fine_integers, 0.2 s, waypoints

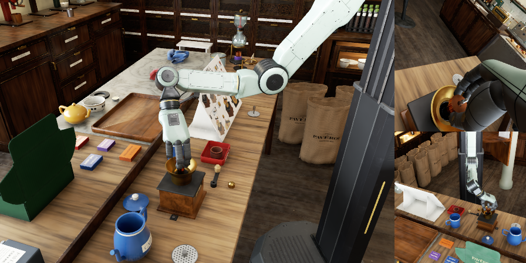R 640 121 185, 0 -1 -100, -9 100 -1, 31, tips 19 31 148, 31 82 150, 8 81 149, -13 48 73. Base. Camera 697 994 817, -11 -85 -52, -99 13 0
63987,12139,18539,-1343,31360,-90,3149,1881,3076,14826,3083,8150,14967,762,8121,14909,-1335,4822,7303,0,0,0

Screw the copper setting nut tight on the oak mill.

63980,12243,18586,4249,31029,-50,1714,2038,4445,14531,2971,7494,14815,754,7530,14718,-1338,4836,7183,-16,0,9
